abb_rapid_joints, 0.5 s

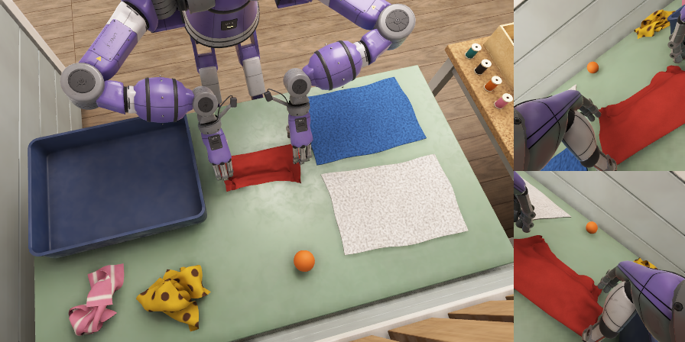R joints 113 49 -110 130 33 -73 94, 454 -118 58, 0 1 -100, 100 3 0, 73, tips 15 3 124, 21 91 126, 4 91 126, -13 91 122. L joints 112 46 -108 128 34 -74 94, 460 104 59, 0 -1 -100, -100 4 0, 76, tips 15 -1 124, 21 -92 126, 4 -92 125, -12 -92 122. Torso joints 406. Base. Camera 883 -133 1040, -36 10 -93, 25 97 1
T_ROB_R: MoveAbsJ [113.0,48.5,-109.6,130.2,32.9,-73.5,94.4], vmax, fine, tool0;
T_ROB_R: g_MoveTo 73.2;
T_ROB_R: Set_thumb [15.0,2.6,124.3];
T_ROB_R: Set_index [20.8,90.6,125.5];
T_ROB_R: Set_middle [4.1,90.9,125.6];
T_ROB_R: Set_ring [-12.6,91.1,121.7];
T_ROB_L: MoveAbsJ [112.3,45.8,-108.0,128.2,34.2,-74.0,93.7], vmax, fine, tool0;
T_ROB_L: g_MoveTo 75.9;
T_ROB_L: Set_thumb [14.7,-1.3,124.4];
T_ROB_L: Set_index [21.1,-92.2,125.6];
T_ROB_L: Set_middle [4.1,-92.1,125.2];
T_ROB_L: Set_ring [-12.4,-92.3,121.9];
Set_torso [406.0];
Set_base [0.0,0.0,0.0];

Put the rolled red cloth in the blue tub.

T_ROB_R: MoveAbsJ [109.0,46.4,-112.7,127.1,26.8,-72.7,99.0], vmax, fine, tool0;
T_ROB_R: g_MoveTo 73.3;
T_ROB_R: Set_thumb [15.2,3.2,124.3];
T_ROB_R: Set_index [20.8,90.8,125.5];
T_ROB_R: Set_middle [4.1,91.1,125.6];
T_ROB_R: Set_ring [-12.6,91.3,121.7];
T_ROB_L: MoveAbsJ [108.2,43.8,-110.6,125.0,28.5,-73.2,97.7], vmax, fine, tool0;
T_ROB_L: g_MoveTo 75.6;
T_ROB_L: Set_thumb [14.8,-1.7,124.3];
T_ROB_L: Set_index [21.0,-92.7,125.5];
T_ROB_L: Set_middle [4.1,-91.9,125.1];
T_ROB_L: Set_ring [-12.4,-92.5,121.8];
Set_torso [404.7];
Set_base [-0.2,0.0,0.0];
